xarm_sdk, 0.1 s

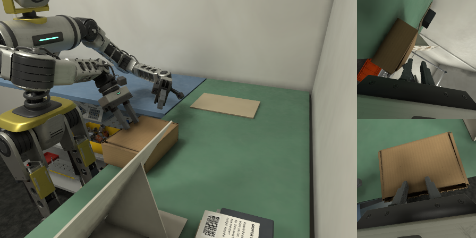R 398 37 95, 56 1 -83, 3 -100 0, 44. L 430 191 119, 43 -89 -15, 33 0 95, 22. Base. Camera 920 -622 511, -41 80 -44, 89 46 0
right.set_servo_cartesian([397.9, 37.2, 95.3, 179.9, -34.3, 1.6])
right.set_gripper_position(342)
left.set_servo_cartesian([430.2, 190.6, 119.0, 98.9, 16.8, 28.3])
left.set_gripper_position(166)
base.move(0.0, 0.0, 0.0)

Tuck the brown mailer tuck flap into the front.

right.set_servo_cartesian([397.6, 37.4, 88.8, 179.9, -34.2, 1.6])
left.set_servo_cartesian([430.3, 190.5, 118.9, 98.9, 16.8, 28.3])
base.move(0.2, 0.0, 0.0)
